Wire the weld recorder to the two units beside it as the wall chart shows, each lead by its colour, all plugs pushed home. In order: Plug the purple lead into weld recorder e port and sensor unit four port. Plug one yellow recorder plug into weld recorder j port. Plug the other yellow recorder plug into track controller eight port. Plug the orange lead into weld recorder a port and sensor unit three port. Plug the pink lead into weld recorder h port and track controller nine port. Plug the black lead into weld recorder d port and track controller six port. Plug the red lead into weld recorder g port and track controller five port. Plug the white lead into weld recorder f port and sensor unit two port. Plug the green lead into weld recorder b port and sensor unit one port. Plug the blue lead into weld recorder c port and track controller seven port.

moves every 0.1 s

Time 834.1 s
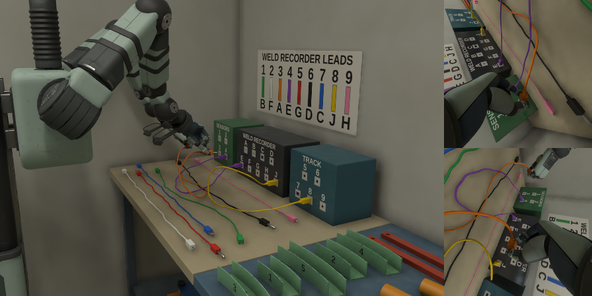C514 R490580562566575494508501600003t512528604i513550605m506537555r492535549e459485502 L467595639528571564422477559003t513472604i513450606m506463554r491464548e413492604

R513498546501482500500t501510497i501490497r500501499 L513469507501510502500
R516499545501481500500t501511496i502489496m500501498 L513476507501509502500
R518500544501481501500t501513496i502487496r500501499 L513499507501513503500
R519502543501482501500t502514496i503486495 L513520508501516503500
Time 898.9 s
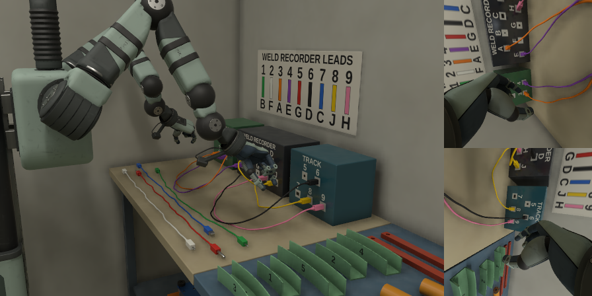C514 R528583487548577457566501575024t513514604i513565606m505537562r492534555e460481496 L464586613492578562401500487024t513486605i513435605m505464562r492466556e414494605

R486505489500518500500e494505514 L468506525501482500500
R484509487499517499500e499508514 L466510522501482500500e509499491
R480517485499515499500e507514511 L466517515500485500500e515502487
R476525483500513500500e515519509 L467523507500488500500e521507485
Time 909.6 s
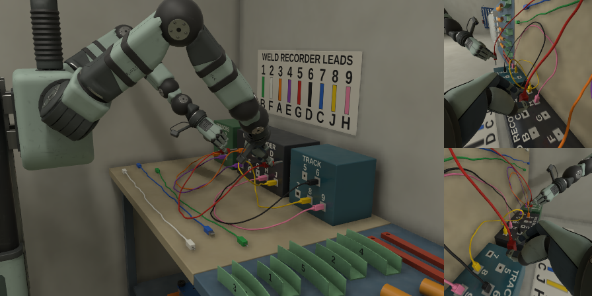C514 R531578516558576528456501590004t513526604i513548606m506538555r492535549e479491450 L501584574557577528456500590004t512473605i513450606m505462554r492465548e418496604

hold
hold
hold
hold
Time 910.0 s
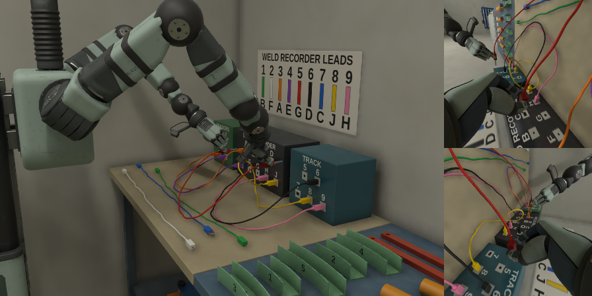C514 R531578516559576528456501590004t513526604i513548606m506538555r492535549e479491450 L500584574557577528456500590004t512473605i513450606m505462554r492465548e418496604

hold
R506503504 L503510503
R513506508 L508522505
R518512510 L514531508
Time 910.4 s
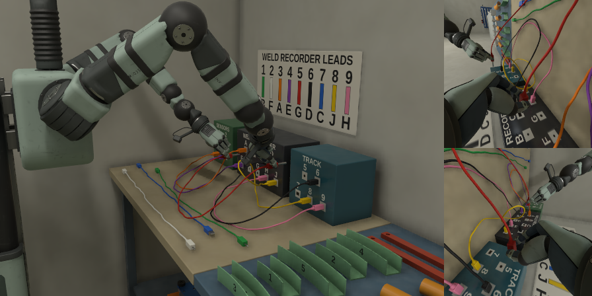C514 R535580518559576528456501590004t513526604i513548606m506538555r492535549e481493452 L503590575557577528456500590004t512473605i513450606m505462554r492465548e421500604

R520516511 L519534510
R519517510 L520531511
R517516509 L520525510
R514514507 L518520509
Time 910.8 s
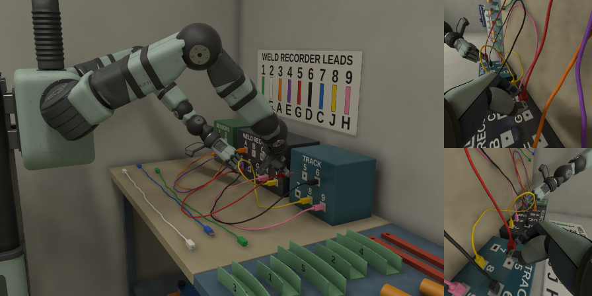C514 R544588522558576528455501590004t513526604i513548606m506538555r492535549e487502457 L513604580557577528456500590004t512473605i513450606m505462554r492465548e429513603

R510511506 L515516508
R505506504 L508509506
hold
R499499500
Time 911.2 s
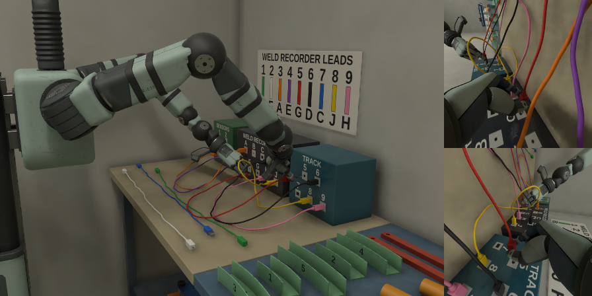C514 R546590524558576528455501590004t513526604i513548606m506538555r492535549e489506460 L516608582557577528456500590004t512472605i513450606m505462554r492465548e431519602

hold
hold
Rt502507498
L500499500
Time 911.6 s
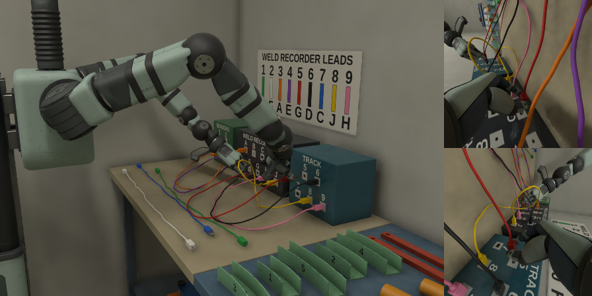C514 R546590524558576528456501590004t513526604i513548606m506538555r492535549e489506460 L516607582557577528456500590004t512472605i513450606m505462554r492465548e431518602

hold
hold
hold
hold
R500499501500499501500 L500499500
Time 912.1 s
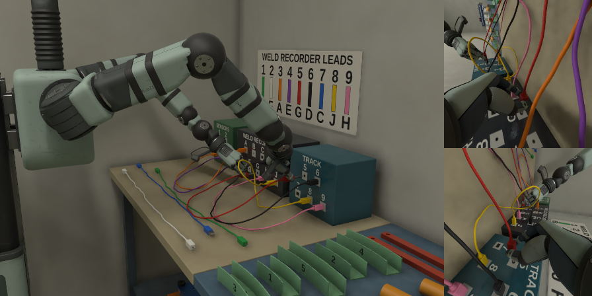C514 R546590524559576528456501590004t514526604i513548606m506538555r492535549e489506460 L516607582557577528456500590004t512472605i513450606m505462554r492465548e431519602

R501499502499497502500 L501499500
R502499502499496502500 L502499500
R502499502499496501500 L502499500
R502498501t500506498i501492497 L501499501
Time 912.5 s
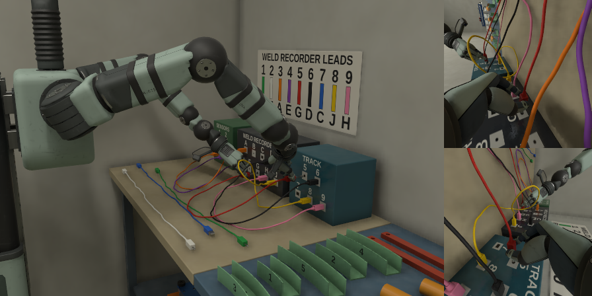C514 R548590525555578530451501587004t514526604i513548606m506538555r492535549e490509461 L518607582557577528456500590004t512473605i513450606m505462554r492465548e432519602

R502498502500499500500 L501498501
R502499502 L502498502
R503499502 L503499502
R505499503 L504499504
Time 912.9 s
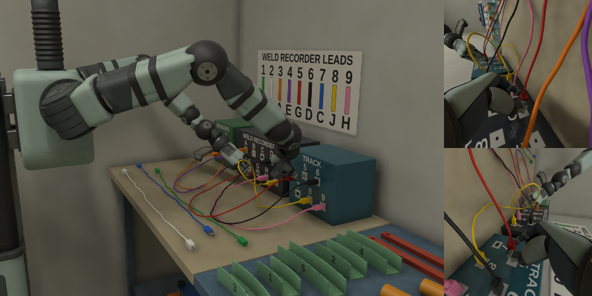C514 R549590525555578531450501587005t513525604i513547606m506538555r492535549e490510461 L519607583557577528456500590004t513473605i513450606m505462554r492465548e432520601

R506499503 L505499505
R503499502 L503499503
L501499501500499500500
Rt500509498i501491497 Lt501492498
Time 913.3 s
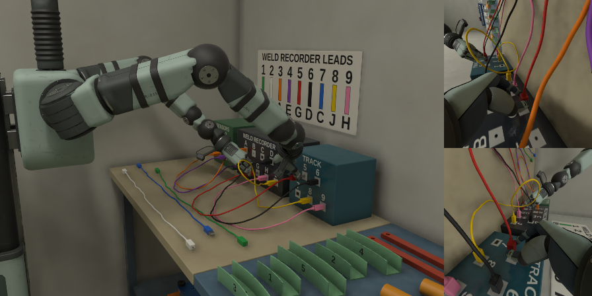C514 R551590526554578531450501587005t514525604i513548606m506538555r492535549e491512462 L521607584557577528455500589004t513472605i513450606m505462554r492465548e433521601

Rt500507499i501493498m500500499r500501499 L499499501500500500500t501490497i501510497
Rt500508499i501492498 Lt501489496i502511496m500500499r500499499
Rt500512497i502488496 L500499501t502484495i503516494
R502499501t501521492i504478490m500499501r500500501 L502499502t502477491i504523490
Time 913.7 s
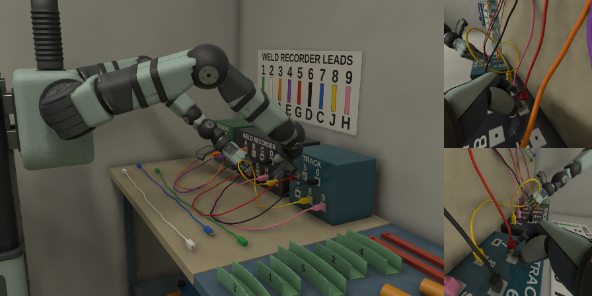C514 R551590526554578531450501587004t514526605i513548606m506538554r492536548e491512462 L521607584557577528455500590003t513472604i514451606m505462554r492464548e433521601

R505499502t503531485i507468481 L504500504t502478491i503522490
R507499504t504537479i508463474m500500499r500500499 L506500505t502475489i504526487
R509499505t504538477i509461471 L508499505t503471486i504530484
R510500505 L509500506t504468483i505533480
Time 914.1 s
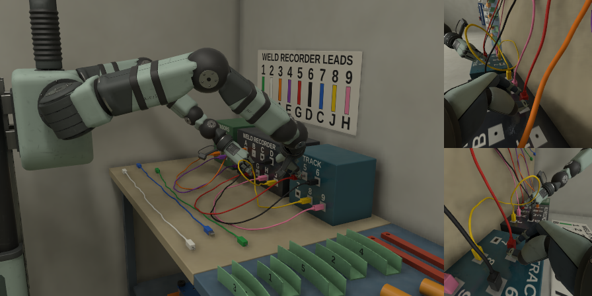C514 R553590527554578531450501587002t514528604i514548606m506538554r492536548e492514463 L522607585557577528456500590002t514471604i514451606m505462553r492464548e434522600

R510499504t504537478 L509499508t505465479i507536476r500500499
R510498504m500500499 L509498508t505462476i508538473
R510499504 L509499509
R509499503 L508499509t504463477m500500499
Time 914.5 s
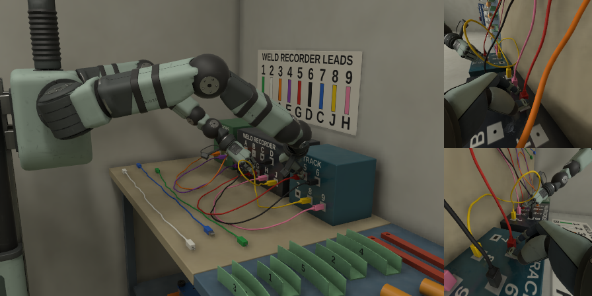C514 R555590528554578531450501586001t515529604i514549606m506538553r492536547e492517465 L524607586557578528456500590001t514469604i514450606m505462553r492464547e434524599

R508499502t503535479 L506499508
R506499501 L504499507
R506499500
R505499501 L504500505
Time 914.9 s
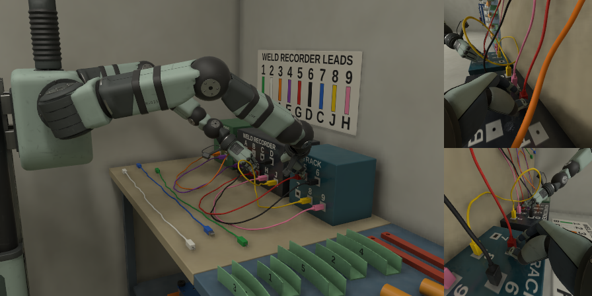C514 R556590528554578531449501586001t515530603i514549606m506538553r492536547e493518465 L525607587557578527456500590000t514469603i514449606m505462552r492464547e435525599

R504499502 L505500504t504465478
L504499504
Rt502534480i509459470
hold
Li509540472
Rt501527487i507466480 Lt503472486i506533482
R503499502t500510497i502487496 L503499503t501490497i502512496
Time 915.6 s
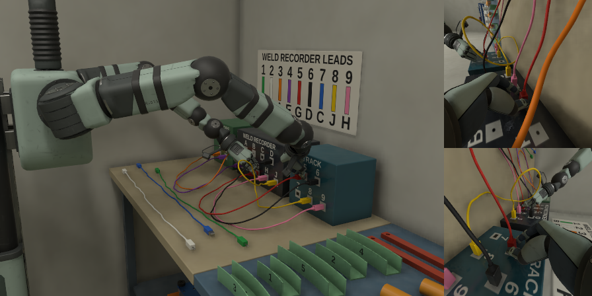C514 R556590528554578531450501586001t515530603i514549606m506538553r492536547e493518465 L525607587557578528456500590001t514469604i514450606m505462552r492464547e435525599

R502499501500500500500t500499500i500501500 L502499502t500501500i500499500
R500499500 L500499501500500500500
R497498499i499501499 L497498500i499499500
R491490496t499500500 L490490496t499500500e494490506
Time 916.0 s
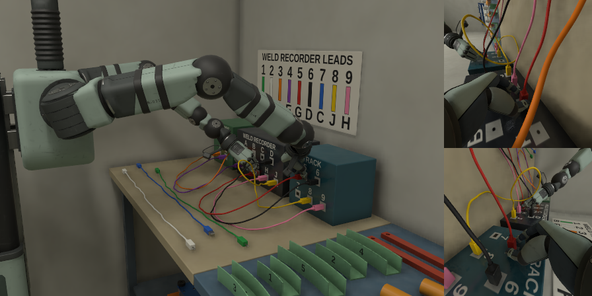C514 R556590528554579531450501586004t515527604i514551606m506538553r492536547e493517465 L526607587557578528456500590004t514471604i514447606m505462552r492464547e435524599

R484480492500501500500t500498500i500502500 L483480492t500502499i500498499
R476475487500504500500t499493500i500507499m500499502r500499502 L477469490t499507500i499495499m500501502r500501502
R472476484500509499500m500500504r500499504 L473463488m500501503r500502505
R473484484500513499500t498496501i499504500m500498506r500499504e483466485 L473460488t499505501i499497500m500500505r500502506
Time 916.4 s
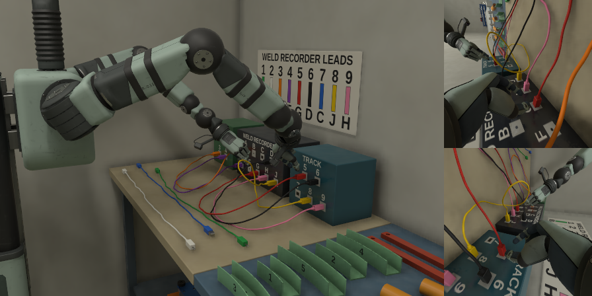C514 R548581523556578527456501590012t514522604i513557605m506537554r492535549e487502459 L517595583557577528456500590011t513476604i513443605m506463554r492465549e428510602

R476492486500516500500i499501500m500499506r500499505 L473460491500498500500m500500505r500502505
R480497487499517501500m500500505r500499504 L471469500500492500500m500500503r500500504
R483499488499517500500i500499500m500500502r500499504 L470481509500485501500m500500502r500500503
R485501489500517499500m499500502 L470490515500482501500m500500502
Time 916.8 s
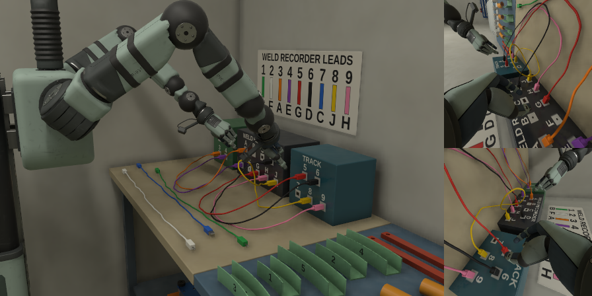C514 R540579517561578514477501597013t513521605i512558605m506536560r492534554e480491455 L506582581554577532448500586013t513479604i513442606m506463558r492466554e418495603

R486502490500517500500m499500502r500500501 L471496518500482500500
R487502490499517500500 L471500520500482500500m500500502
R488502490499517500500m500501501 L472502522500482500500m500500502e487494505
R488503490500517500500 L472504523500482500500e489496504
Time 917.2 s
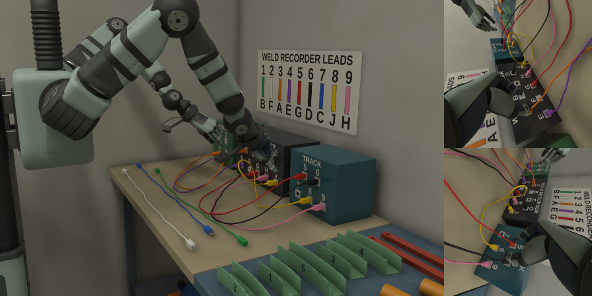C514 R534581511563578496506501600013t513521605i513558606m505536562r492534555e476486456 L492581591542578547425500566013t513479604i513442606m506464561r492466555e411490605

R488503491500517499500 L471504523500481500500m500500502e492495501
R488503490500517499500 L471504522501481500500e495495499
R488503489499517500500 L471504522501482500500
R488503489499517500500 L472505523500482500500
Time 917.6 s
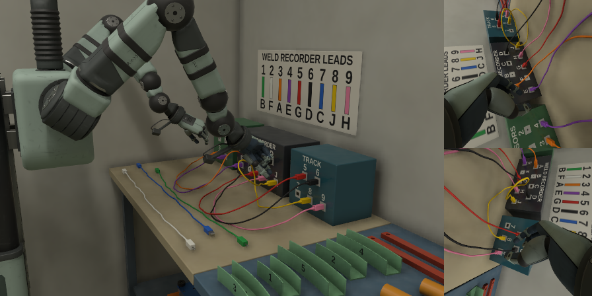C514 R530582507561577482528501596013t513521605i513558606m505537562r492534555e473483462 L481583600529577556411500545013t513479604i513442606m506464562r492466555e407487605

R488503490500517499500 L472504523500482500500
R489504490500517500500 L471505523501482500500
R489504489500517500500 L472504523501482500500
R489503489500518500500 L472504523500481500500
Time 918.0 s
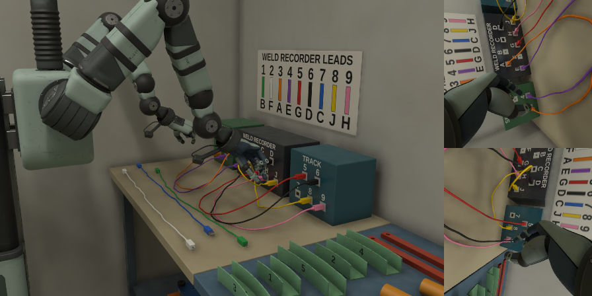C514 R525583502555577467551501586013t513521605i513558606m505537562r492534555e470481474 L468586611513577562402500520013t513479604i513442606m506464563r492466555e407486603

R489503489499518500500 L472504523500481500500
R489503489499517499500 L472505523500482500500
R488505489500517499500 L472505523500482500500
R485508487500518499500 L471506523501481500500
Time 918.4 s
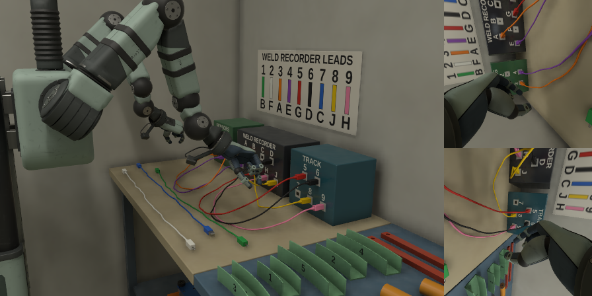C514 R520585496544576452574500568013t513521605i513558606m505537562r492534555e466482489 L454588623493578563401500488013t513479604i513442606m506464563r492466555e410485600

R482513485500517500500 L469509521501482500500
R478520483500514500500 L467516516500484500500
R475525483500511500500e506528528 L466522511500486500500
R474527484500508499500e513533522 L466526504500489500500
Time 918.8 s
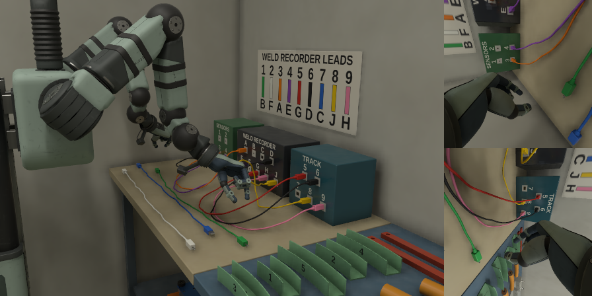C514 R510593490533576444586500551013t513521605i513558606m505537562r492534555e466491502 L439595630477577559407500464013t513479604i513442606m506464563r492466555e417491600

R475528485500506500500e517537515 L469528499500492500500
R478524487500505500500e516535511 L475526496500495500500
R483518489500504500500e508529511 L480520496501496500500
R490510493e503517507 L488511497
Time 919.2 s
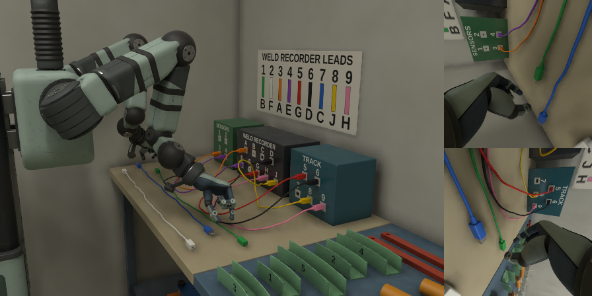C514 R501604484529576442590500544013t513521605i513558606m505537562r492534555e472505508 L428606630472577557410500456013t513479604i513442606m506464563r492466555e428504599

R496503497 L495503498500499500500
R498500499
hold
hold
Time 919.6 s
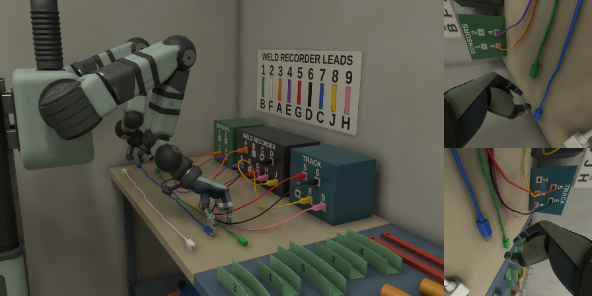C514 R500605484529576442590500544013t513521605i513558606m505537562r492534555e472506509 L427607630471577557411500455013t513479604i513442606m506464563r492466555e429506598

hold
R500500499 L500500498
R500500498
hold
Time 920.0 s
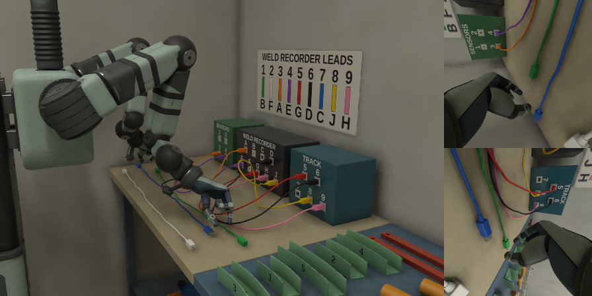C514 R501605484529576442590500544013t513521605i513558606m505537562r492534555e472506509 L427607629471577557411500455013t513479604i513442606m506464563r492466555e429506598

hold
hold
B496500500
B484500500
B468499500
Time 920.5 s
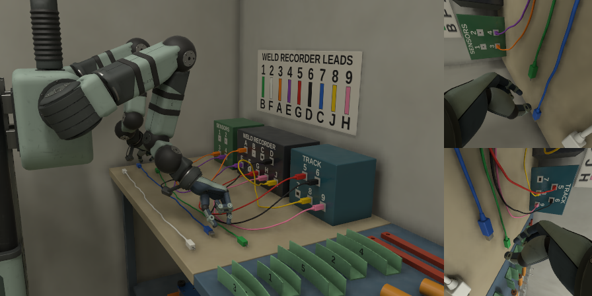C514 R499605483528576441590500544013t513521605i513558606m505537562r492534555e469506508 L425608629471577557411499455013t513479604i513442606m506464563r492466555e427506597

B458499500
B457499500
B465500500
B480500500
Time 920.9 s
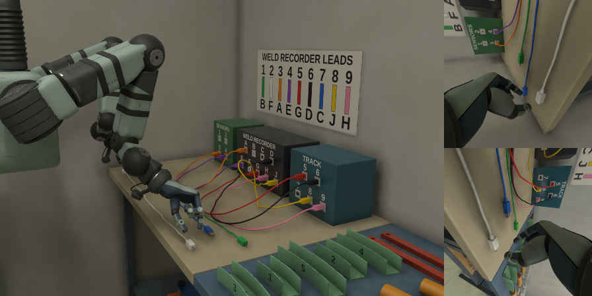C514 R481604473529576442590499544013t513521605i513558606m505537562r492534555e454506500 L407606619472577557411500455013t513479604i513442606m506464563r492466555e412506589

hold
hold
hold
hold
